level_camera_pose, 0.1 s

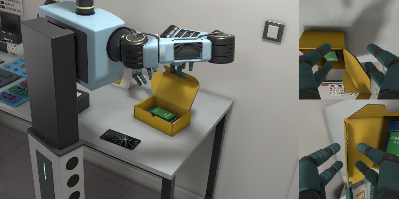R 184 745 1562, 33 86 39, -56 52 -65, 27, tips 18 -22 131, 19 21 131, -19 19 131, -19 -20 131. L 31 861 1695, 40 85 -34, 65 0 76, 59, tips 19 38 131, 19 -38 131, -19 -38 131, -19 38 131. Base. Camera 986, 2 50 87, 100 -5 0
R546686641533586539444552435027t500500500i500500500m500500500r500500500 L508715674540585466565500576059t500500500i500500500m500500500r500500500 B500500500

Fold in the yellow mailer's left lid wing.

R547689642534586540444552435028i500501500m500502500r500498500 L508715673540585466565500576059
